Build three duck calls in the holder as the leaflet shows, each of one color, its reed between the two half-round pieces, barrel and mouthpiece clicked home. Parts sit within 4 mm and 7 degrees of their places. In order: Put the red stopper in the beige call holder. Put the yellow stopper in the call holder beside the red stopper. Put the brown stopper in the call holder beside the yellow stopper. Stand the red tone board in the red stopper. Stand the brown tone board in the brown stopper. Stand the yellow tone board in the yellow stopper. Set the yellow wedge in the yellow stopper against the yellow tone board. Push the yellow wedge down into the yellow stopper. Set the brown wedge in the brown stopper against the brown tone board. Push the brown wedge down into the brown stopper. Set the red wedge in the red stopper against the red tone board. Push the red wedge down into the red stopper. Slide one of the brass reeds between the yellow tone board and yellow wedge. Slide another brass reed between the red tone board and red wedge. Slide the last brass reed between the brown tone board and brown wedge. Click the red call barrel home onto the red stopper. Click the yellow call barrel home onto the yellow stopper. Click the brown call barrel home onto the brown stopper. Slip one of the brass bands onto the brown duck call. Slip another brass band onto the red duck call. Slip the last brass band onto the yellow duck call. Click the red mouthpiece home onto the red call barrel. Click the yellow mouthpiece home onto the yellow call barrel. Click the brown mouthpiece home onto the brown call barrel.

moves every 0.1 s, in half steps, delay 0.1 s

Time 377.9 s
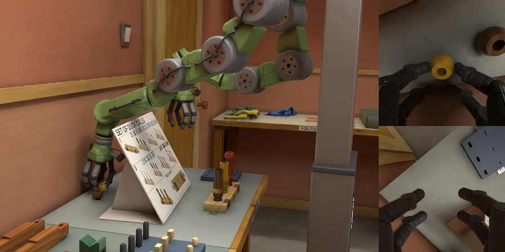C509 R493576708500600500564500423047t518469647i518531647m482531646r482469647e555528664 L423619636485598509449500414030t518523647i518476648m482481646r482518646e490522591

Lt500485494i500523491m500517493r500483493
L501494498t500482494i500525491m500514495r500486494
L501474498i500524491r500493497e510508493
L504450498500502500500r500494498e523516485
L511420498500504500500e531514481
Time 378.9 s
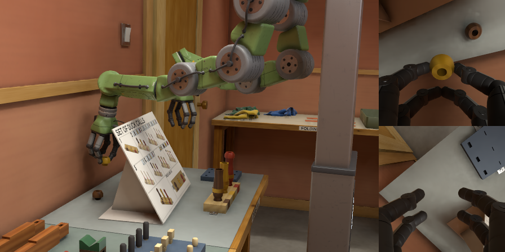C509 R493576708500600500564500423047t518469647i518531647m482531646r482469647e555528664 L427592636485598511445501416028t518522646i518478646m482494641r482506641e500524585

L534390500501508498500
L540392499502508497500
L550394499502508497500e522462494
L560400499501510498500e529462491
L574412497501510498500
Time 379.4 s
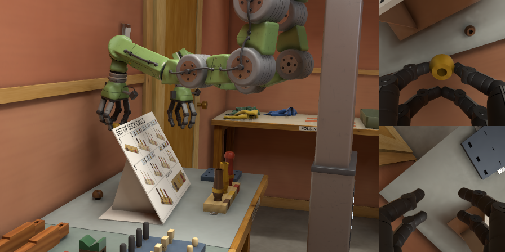C509 R493576708500600500564500423047t518469647i518531647m482531646r482469647e555528664 L437564637486598514440503420028t518522646i518478646m482494641r482506641e507517582

L588428495501510498500
Re497498500 L602454493498510499500e554506480
L610478491498510499500
L613504491498508499500
L613520488498508499500
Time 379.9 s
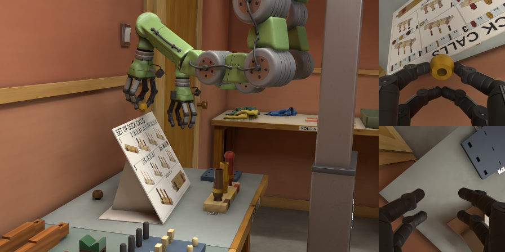C509 R493576708500600500564500423047t518469647i518531647m482531646r482469647e555528664 L460548636487598516433503426028t518522646i518478646m482494641r482506641e521516577

L609536486497510498500
L608546485497510498500
L605552485498508499500
L602556486497508500500
L603560484496508499500
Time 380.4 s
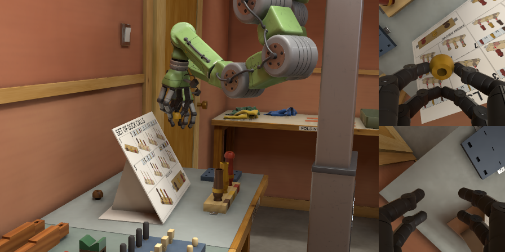C509 R493576708500600500564500423047t518469647i518531647m482531646r482469647e554528664 L488557633488598516427502431028t518522646i518478646m482494641r482506641e537524564

L600560482496508499500
L599560480498506499500
L596562481498504499500
L591566480498504499500
L581566480
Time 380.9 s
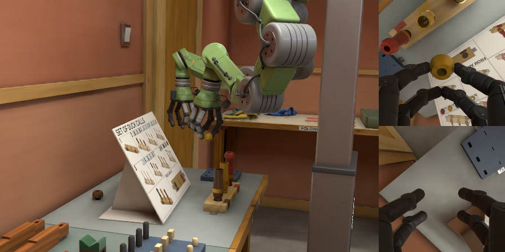C509 R493576708500600500564500423047t518469647i518531647m482531646r482469647e554528664 L514572629488598514424500435028t518522646i518478646m482494641r482506641e546532550

L559558486
L536546492
L516524495
Le500520503
L501500498
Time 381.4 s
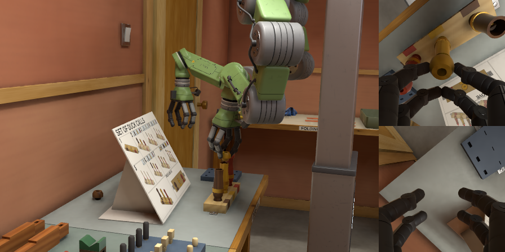C509 R493576708500600500564500423047t518469647i518531647m482531646r482469647e554528664 L527586626488598514423500436028t518522646i518478646m482494641r482506641e546537542

Re500498500 Le499512504
hold
hold
L500502500498500499500
L497506500497500500500
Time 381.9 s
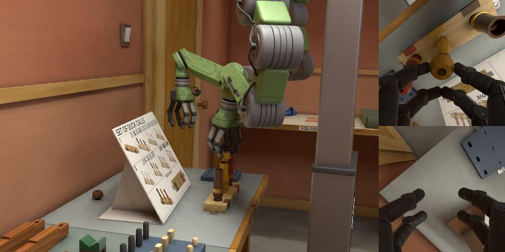C509 R493576708500600500564500423047t518469647i518531647m482531646r482469647e554527664 L527586626489598514423500436028t518522646i518478646m482494641r482506641e546539542

L497508500497500500500
L500510500
L501512498
L502512497
L502508497
